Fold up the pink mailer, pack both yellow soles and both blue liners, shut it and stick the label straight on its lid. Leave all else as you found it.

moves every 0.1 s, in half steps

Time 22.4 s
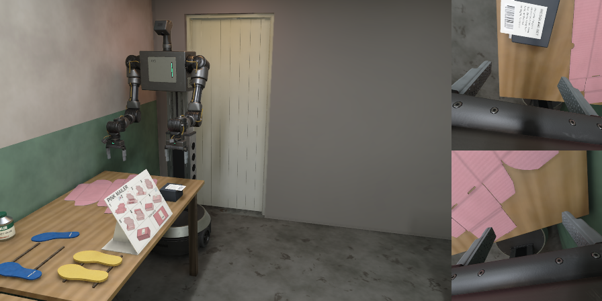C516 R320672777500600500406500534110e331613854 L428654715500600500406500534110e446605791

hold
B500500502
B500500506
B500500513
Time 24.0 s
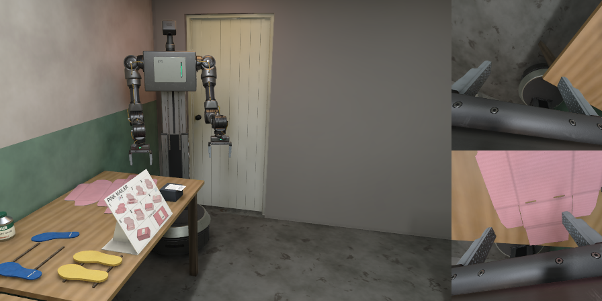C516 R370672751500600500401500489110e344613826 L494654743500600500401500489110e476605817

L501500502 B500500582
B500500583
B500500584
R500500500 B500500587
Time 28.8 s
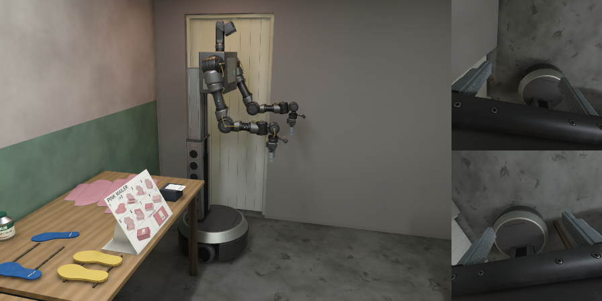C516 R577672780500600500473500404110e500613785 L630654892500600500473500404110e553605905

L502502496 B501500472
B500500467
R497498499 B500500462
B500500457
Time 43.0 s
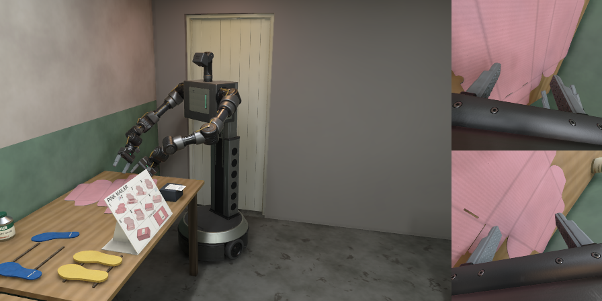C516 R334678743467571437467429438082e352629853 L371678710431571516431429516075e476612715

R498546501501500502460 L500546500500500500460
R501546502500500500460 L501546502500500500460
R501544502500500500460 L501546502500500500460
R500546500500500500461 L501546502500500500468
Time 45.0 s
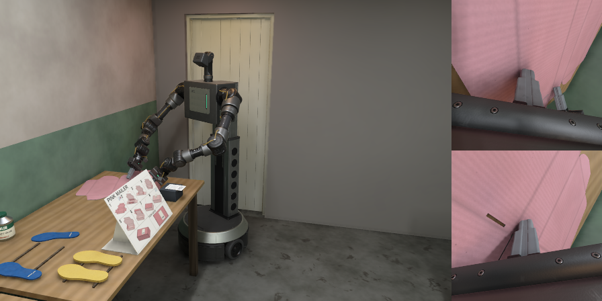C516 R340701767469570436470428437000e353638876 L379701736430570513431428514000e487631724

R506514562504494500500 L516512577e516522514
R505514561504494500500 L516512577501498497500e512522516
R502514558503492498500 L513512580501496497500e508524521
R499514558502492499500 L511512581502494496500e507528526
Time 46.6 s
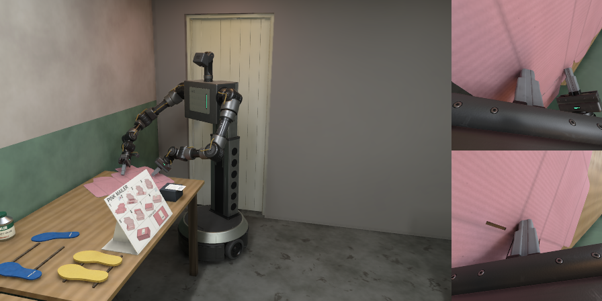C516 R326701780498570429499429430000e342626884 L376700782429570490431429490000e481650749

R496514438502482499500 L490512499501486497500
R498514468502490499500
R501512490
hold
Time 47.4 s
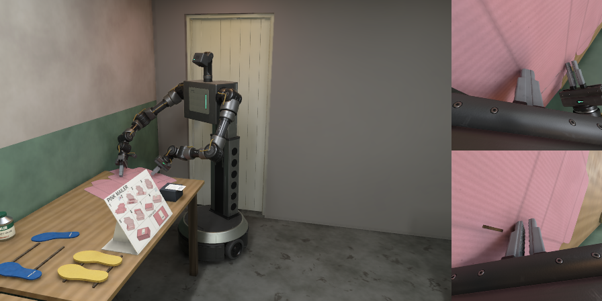C516 R326700772505570429505429430008e341624877 L376699781430570487431429486000e482650749

R577472550478504500500 L572446457508522523500e604474417
R597486566474504500500 L592454446511526529500e631464412
R597488566472506501500 L595454444510528531500e637454418
R596490565474506500500 L593456445511528533500e632444428
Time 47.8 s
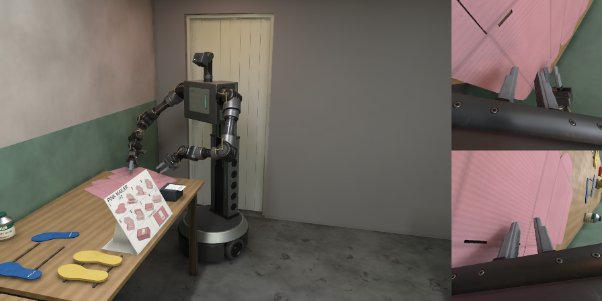C516 R343694783502559419503419441024e344629898 L391688771418557503443418491028e504644733

R593492564473506498500 L593458445510528531500
R594490566471506499500 L595456444510528531500
R597490566471506499500 L597454443510528531500
R595490568472506501500 L598454445511530533500
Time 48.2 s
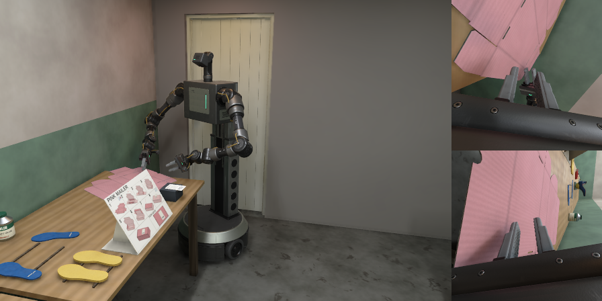C516 R360693796499544410501410456024e353634915 L409679761410539522459409495028e526632723

R595492568472506501500 L598454442511530533500
R593494564471506502500 L597456443510528531500
R586500557469506500500 L599456444510528531500
R560522531467504500500 L598454445510528531500e549448488
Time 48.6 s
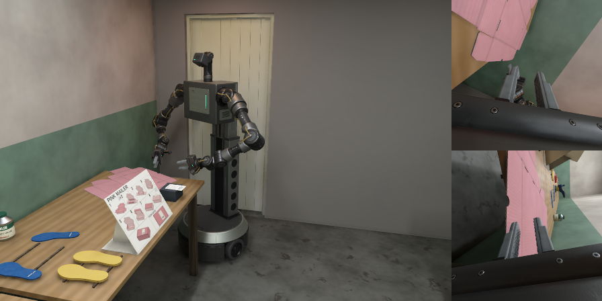C516 R376691807496529404500404471024e366640927 L425672752410521538475403494028e542620720

R532544506465504501500 L598454442510528531500e539454490
R509558485463504502500 L600456441513528532500e530464495
R502558480466504503500 L595460444512528530500
R500538486479502501500 L565472464507518519500
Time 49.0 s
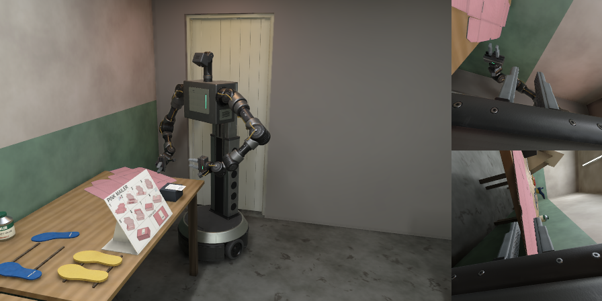C516 R381701807493504400500400496024e380651920 L446662740418497557496401489028e549612718

L530486483502508511500
L504496500
hold
hold
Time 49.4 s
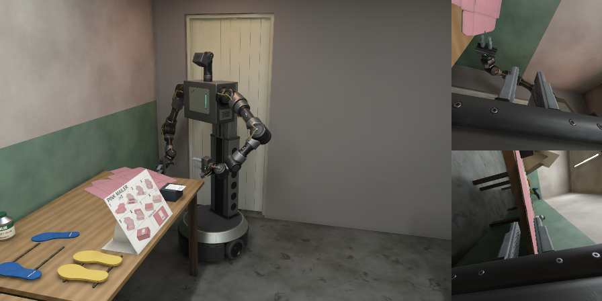C516 R381703807492500400500400500024e382653918 L450660738420493560500401488028e549612718

hold
R502502473498502501500
R501502445
R499500435
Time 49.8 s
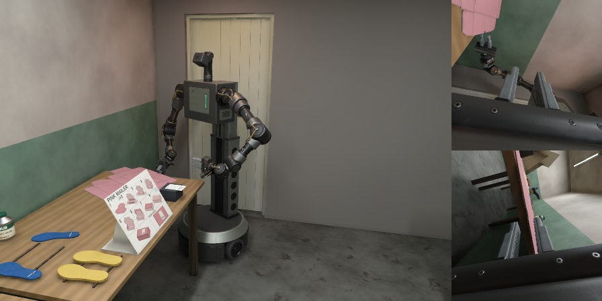C516 R382703804492500400500400500024e384655914 L450661738420493560500401488028e549612718

R496500441
R497500450
R494500454
R498500471
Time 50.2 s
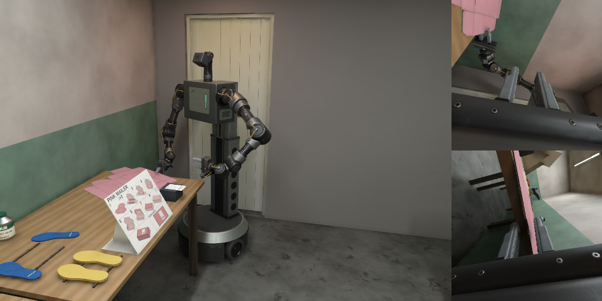C516 R381703792491499400501400500024e384657906 L450661738420493560500401488028e549612718

R499500487
hold
R500498500500500500476
hold
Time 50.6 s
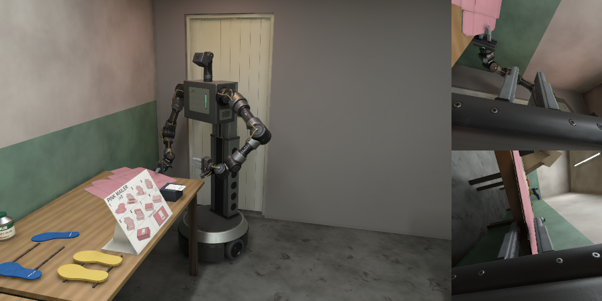C516 R381703790491500400501400500024e384657905 L450661738420493560500401488028e549612718

R500500500
hold
hold
hold
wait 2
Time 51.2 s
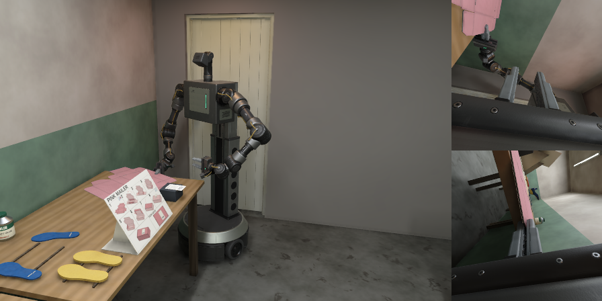C516 R381702790491499400501400501002e384657905 L450661738420493560500401488028e549612718

R502472503500498500500
R503438505501496502500
R503410508500494500500e442464539
R504408507498492501500e443464536
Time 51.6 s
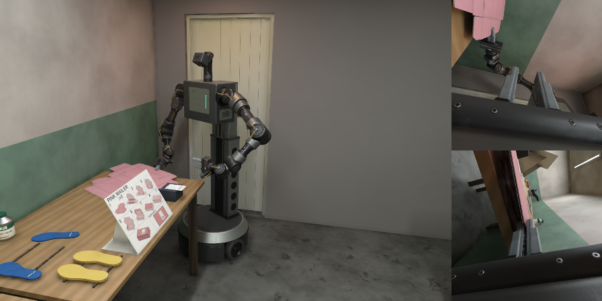C516 R381693790493501400501400499002e378654910 L450661738420493560500401488028e549612718

R505406508497490499500e445462533
R508410509498486501500
R510416515498476501500
R513430520497468502500
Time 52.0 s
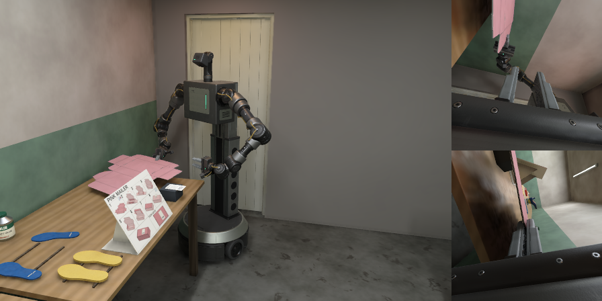C516 R383678792500501400500400499002e367645916 L450661738420493560500401488028e549612718

R515444524496464500500
R516458525497464499500
R516466525498464501500
R516470525498464501500 L498502501
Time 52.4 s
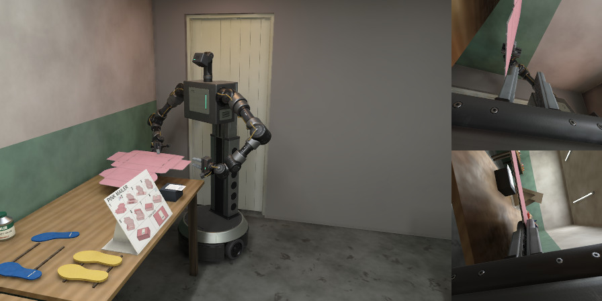C516 R386668797527500404500400500002e356635919 L450661738420493560500401488028e549612718

R516472525498464501500 L488508508
R515474528498464501500 L475516516
R514476526498464501500 L469522522
R513476527497466499500 L468522520
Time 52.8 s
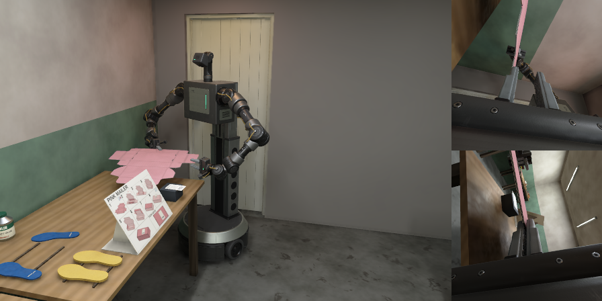C516 R389662802550501414500400500002e348627918 L446663740420493560500401488028e547615719

R508484516497478499500 L480514513
L492506505
R501498502
hold
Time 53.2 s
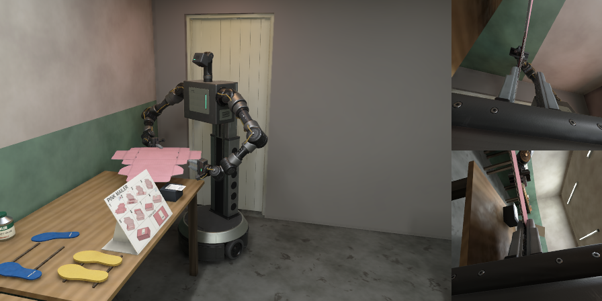C516 R390661804559500419500400500002e346624917 L444665742420493560500401488028e545617719

hold
L482510516506500498500
L461518532509500499500
L450514541509500499500
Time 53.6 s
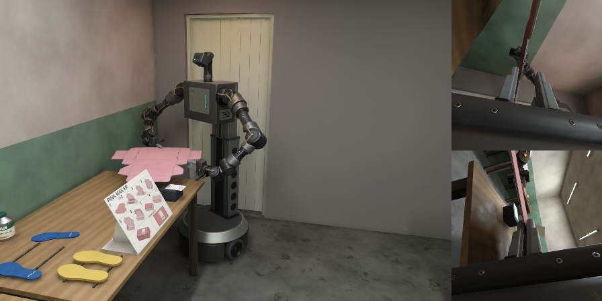C516 R390661805559500419500400500002e346624917 L440667745420491559500401485028e542620720

L451502538
L453494537
L456494535
L472496523
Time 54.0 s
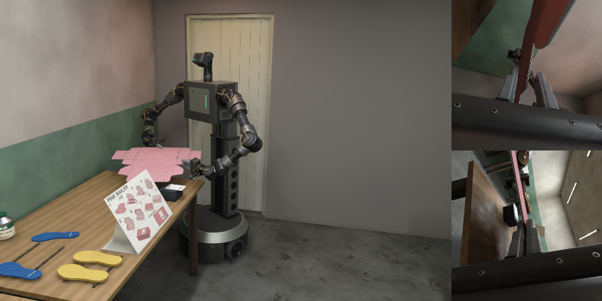C516 R390661805559500419500400500002e346624917 L431667752420490559500401484028e537625721

hold
hold
L502500499500500500472
hold
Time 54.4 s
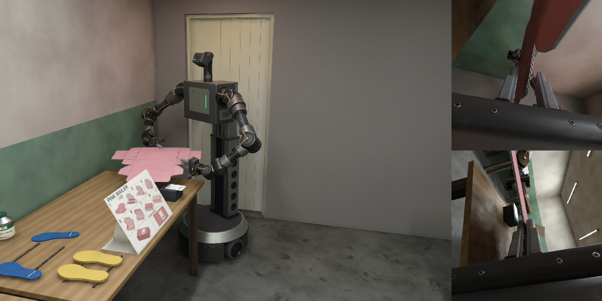C516 R390661805559500419500400500002e346624917 L430667753420490559500401484028e536626721

L500500500
hold
hold
hold
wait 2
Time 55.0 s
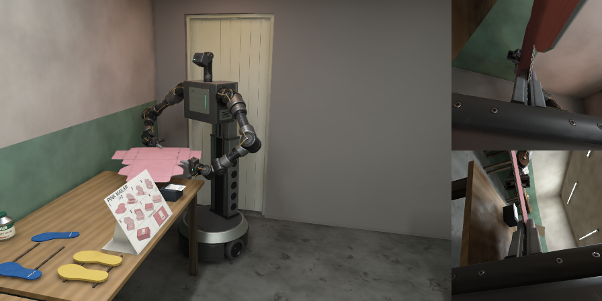C516 R390661805559500419500400500002e346624917 L430667753420490559500401484002e536626721

R502496492512502500500 L498506494483502499500
R503494486525504498500 L496512486468504499500e486466471
R503490479533504500500 L495516482457506499500
R503490479535504499500 L495518484456506497500
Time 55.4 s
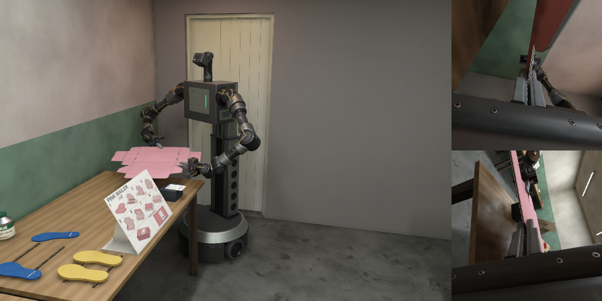C516 R390660802557514419500401483002e344622917 L429669750421502561499400503002e534621717

R505488478536504496500 L494518487454506498500
R505488478537504495500 L496518490454508498500
R505490478537504495500 L495520492452508500500
R504492476536504496500 L496520493452508500500
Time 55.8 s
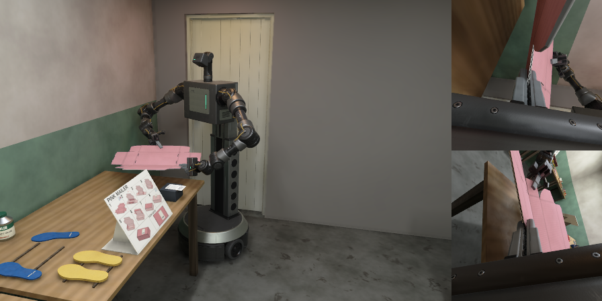C516 R391658798554533423497409460002e340618912 L428672748423520561499405530002e533615713

R506492475536504496500 L496518493453508501500
R506492472538504497500 L497518495453508501500
R504494473538504497500 L496518498454508503500
R504496473538504497500e473466420 L496520500454508503500
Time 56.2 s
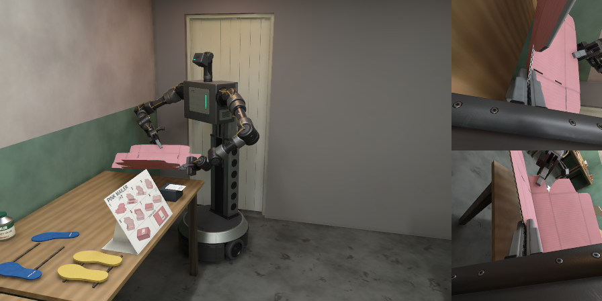C516 R392657794553549431494421439002e335614902 L428676747425536555502417556002e531610710

R503496472538504497500e474464415 L496520500456508505500
R503498472538502497500e478462410 L495518503456508505500
R503498472538502497500e487468404 L497518502456508505500
R504500473540504496500 L497518507457508506500
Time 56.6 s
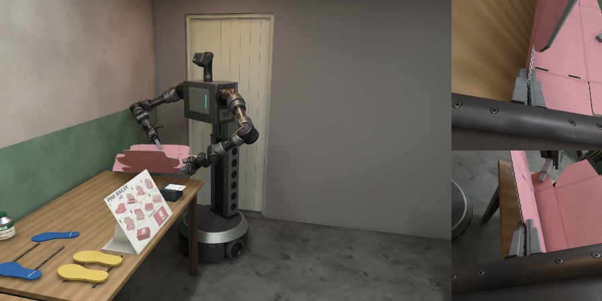C516 R392656788552564443490438422002e331607887 L427680747426550546506437578002e530608709

R504500473540504496500 L497518507457508506500
R503500472540504496500 L497518507458508508500
R503502472541502498500 L497518507456508509500e494506502
R505504471541502498500 L498518508457506511500e495508503
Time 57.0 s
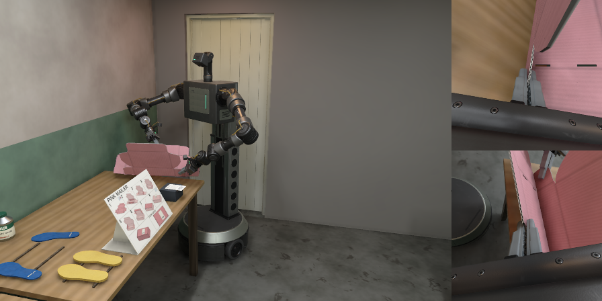C516 R392656784552573456487456411003e331601870 L427683748426557536511458590002e530609709

R505504471541504498500 L499518510457506511500e497514507
R504504473538504497500 L499516510460506509500
R504506483527502497500 L498510508474504507500
R504510495516500499500 L498504501
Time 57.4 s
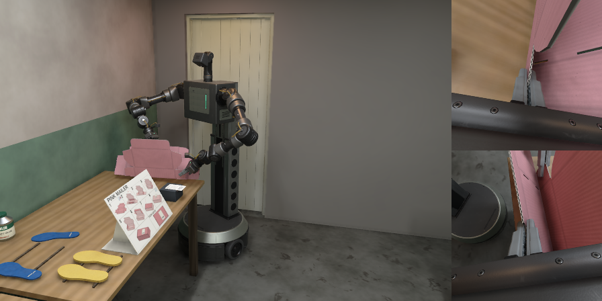C516 R392656779553580472484477404003e333596855 L427687749425561524516482597002e529612711

R504532502512500500500 L494510487
R503558505513500499500 L492518472503500501500
R503578508516500499500 L489522464507500500500
R503584508518498498500 L491520463508500502500
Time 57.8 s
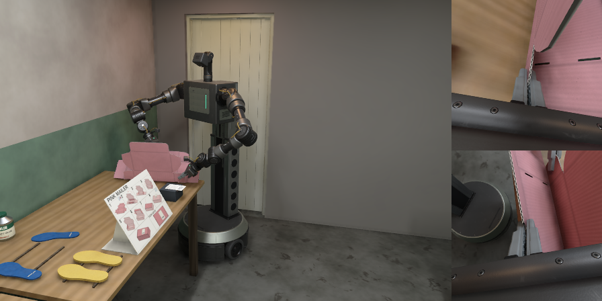C516 R393666779555581477483484403002e336599853 L426691744425562524516481597002e528612711

R503584508518498498500 L491516470508500502500
R504584510516500499500 L492510477508500502500
R505580508516500499500 L493506485508500502500
R504582507516500499500 L495506492508502502500
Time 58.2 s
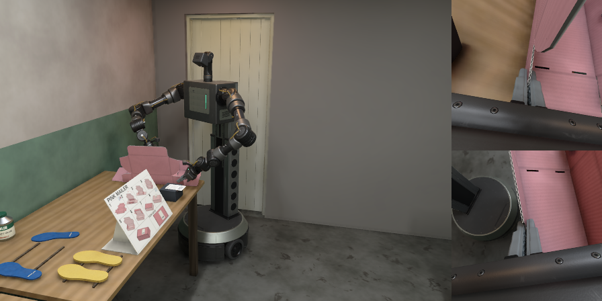C516 R393681781556582486484494402002e340606849 L425694739425561527515477596002e527613711

R503580505516500499500 L496506498510502501500
R503578505515500498500 L498506501509502499500
R504552502 L499504506
L499502506504500500500
